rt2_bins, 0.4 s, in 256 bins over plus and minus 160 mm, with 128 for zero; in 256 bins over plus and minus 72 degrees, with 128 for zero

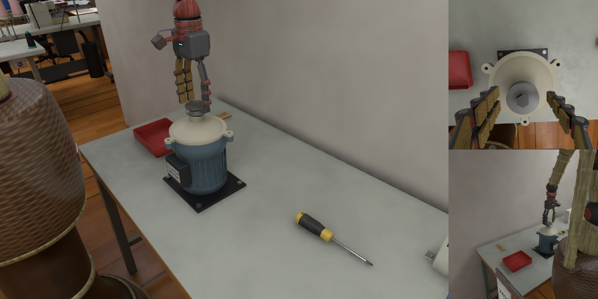R 519 -82 278, -1 0 -100, 21 -98 -1, 80. Base. Camera 278 -806 623, 33 76 -55, 90 -43 -5

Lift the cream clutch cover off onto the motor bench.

0 128 128 111 128 128 128 101 128 128 128
